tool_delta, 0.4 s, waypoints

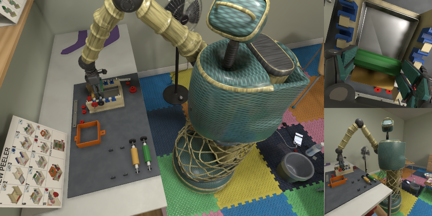R -441 904 818, 0 100 0, 23 0 -97, 92. Base. Camera 1012, -3 81 59, 100 4 0

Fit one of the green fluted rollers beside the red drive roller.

R500500501500499500511 B500500500
